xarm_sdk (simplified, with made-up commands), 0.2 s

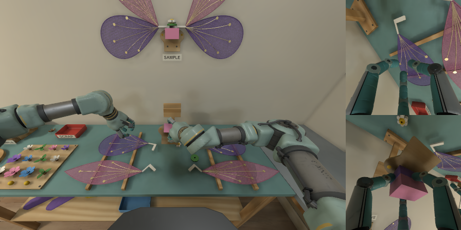R 555 -2 207, 80 29 -52, -25 96 15, 44, tips 0 -28 145, 26 15 145, -29 15 146. L 575 244 172, 33 -14 -93, -94 -5 -33, 24, tips 0 20 147, 17 -10 147, -17 -10 147. Base. Head 0 34. Camera 115 1 596, 82 0 -57, 0 -100 0
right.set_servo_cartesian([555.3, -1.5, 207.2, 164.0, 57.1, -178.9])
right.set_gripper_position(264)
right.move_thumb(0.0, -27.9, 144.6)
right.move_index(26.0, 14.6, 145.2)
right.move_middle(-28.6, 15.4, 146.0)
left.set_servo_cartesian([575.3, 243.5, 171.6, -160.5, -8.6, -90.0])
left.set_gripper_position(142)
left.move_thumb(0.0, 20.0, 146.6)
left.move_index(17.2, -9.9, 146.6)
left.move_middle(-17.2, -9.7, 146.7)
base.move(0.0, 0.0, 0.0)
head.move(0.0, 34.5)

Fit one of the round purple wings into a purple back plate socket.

right.set_servo_cartesian([586.9, -1.7, 243.5, 163.3, 69.5, -180.0])
right.set_gripper_position(175)
right.move_thumb(0.0, -11.7, 137.7)
right.move_index(-5.6, 5.8, 130.2)
right.move_middle(2.9, 1.1, 130.0)
left.set_servo_cartesian([575.2, 243.7, 171.6, -160.5, -8.6, -90.0])
left.set_gripper_position(144)
left.move_thumb(0.0, 20.0, 146.5)
left.move_index(17.0, -10.4, 146.8)
left.move_middle(-17.4, -9.9, 146.8)
base.move(0.1, 0.1, 0.0)
